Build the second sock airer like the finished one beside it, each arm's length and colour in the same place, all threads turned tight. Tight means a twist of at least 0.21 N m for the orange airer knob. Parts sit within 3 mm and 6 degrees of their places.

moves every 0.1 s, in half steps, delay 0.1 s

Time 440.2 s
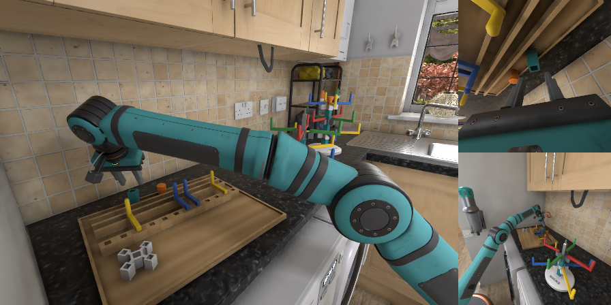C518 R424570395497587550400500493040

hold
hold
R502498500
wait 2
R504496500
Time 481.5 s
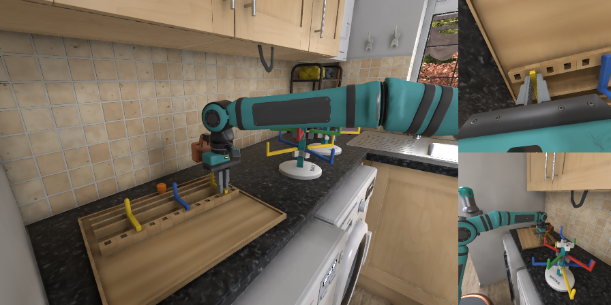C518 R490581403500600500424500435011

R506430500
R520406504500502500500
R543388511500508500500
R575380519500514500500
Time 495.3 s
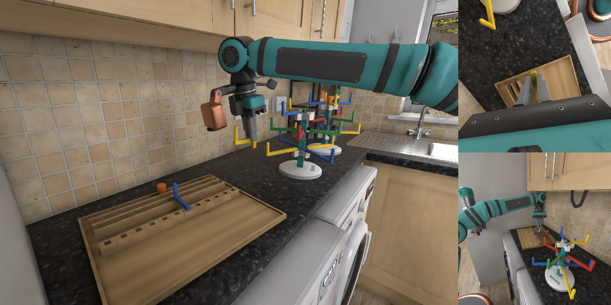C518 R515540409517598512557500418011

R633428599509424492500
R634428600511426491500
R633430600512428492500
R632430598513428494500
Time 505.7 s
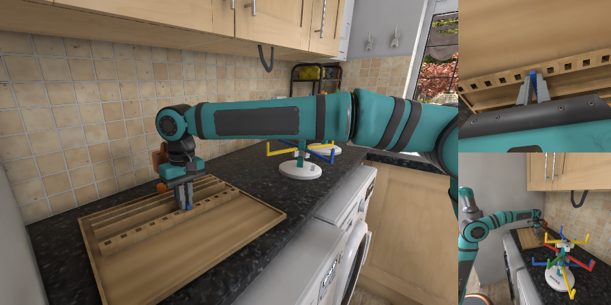C518 R465581382500600500424500435011

R504436501
R516420506500506500500
R535410517502516501500
R563410530502530501500
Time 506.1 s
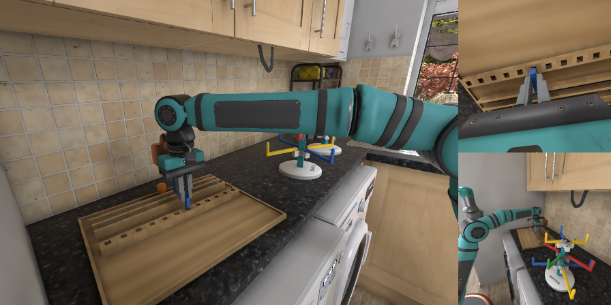C518 R466574382500600500424500435011

R593410547502544501500
R614412558502554501500
R629416566503560499500
R633418569503562499500
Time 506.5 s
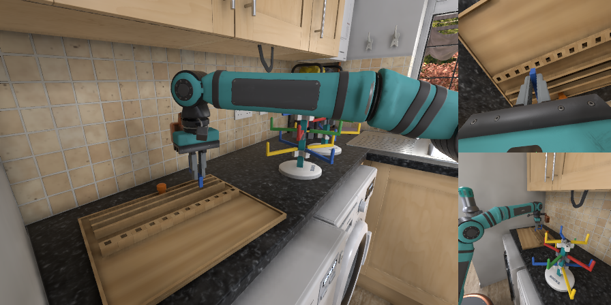C518 R477561388499600500413499451011

R637420571503564499500
R638424572503564499500
R639424571502564501500
R640426572502564498500
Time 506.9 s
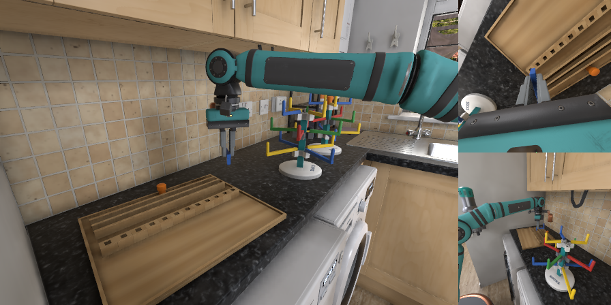C518 R497548399499600502401500483011

R639426573502564498500
R637424577502564498500
R634422578502564498500
R631420582502564500500
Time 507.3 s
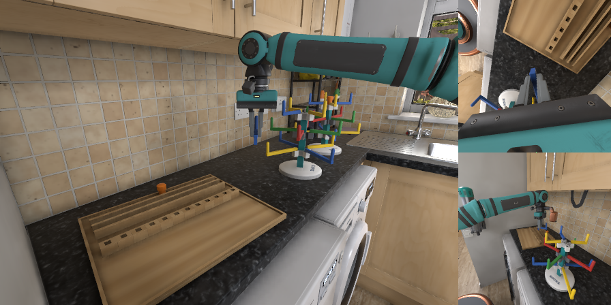C518 R518537411500600502402500518011

R629418583500564500500
R630424586498564501500
R630434589493566503500
R631450593490568506500
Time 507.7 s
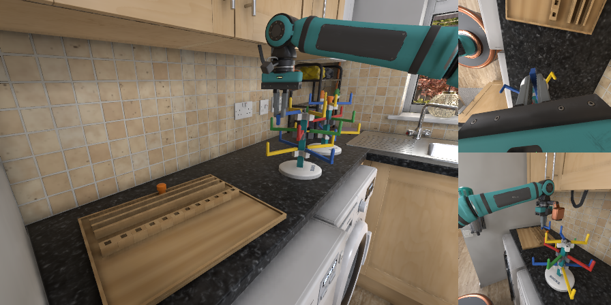C518 R538525423501600502414499550011

R630462597488568511500
R626470603491564511500
R619470610494560509500
R606470614499550502500
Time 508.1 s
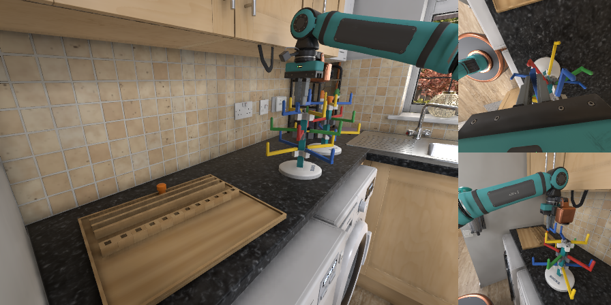C518 R558519438495600497437500578011

R591468611502542494500
R573476601504532489500
R557488583506524488500
R540508562505516489500
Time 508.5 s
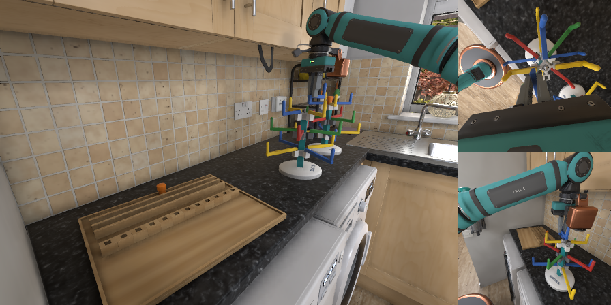C518 R573514456495600497459500591011

R526530537
R514540518
R506538507
R502526501
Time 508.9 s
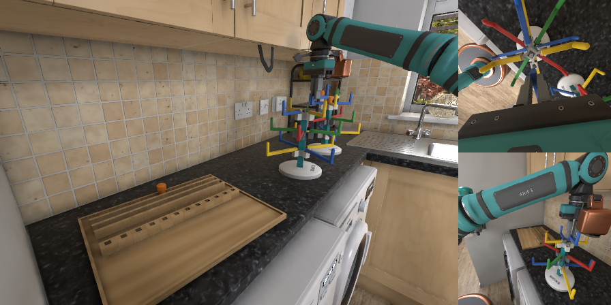C518 R578517464500600499465500594011

R500516500
hold
hold
hold
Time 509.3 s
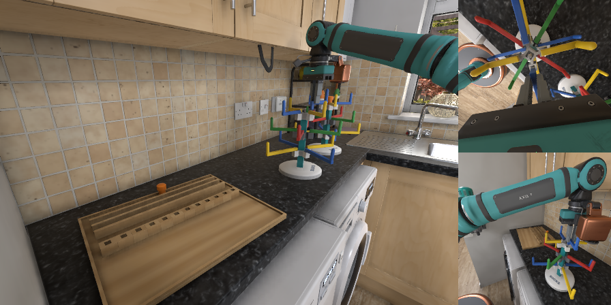C518 R578521464500600500465500594011

hold
hold
hold
R500498496
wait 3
R501498498
